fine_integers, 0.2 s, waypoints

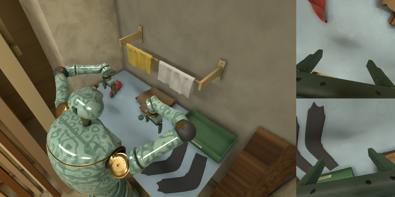R 399 -123 233, 0 1 -100, 14 99 1, 108. L 447 379 212, 0 0 -100, 5 -100 0, 110. Base. Camera -118 -571 1158, 52 49 -70, 67 -74 -2
39859,-12296,23348,2167,31323,115,10763,44721,37948,21168,-31407,-760,-43,11000,0,0,0

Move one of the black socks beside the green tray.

39913,-12206,23334,2163,31328,114,10763,44771,38009,21118,-31409,-759,-36,11000,-1501,-4504,60
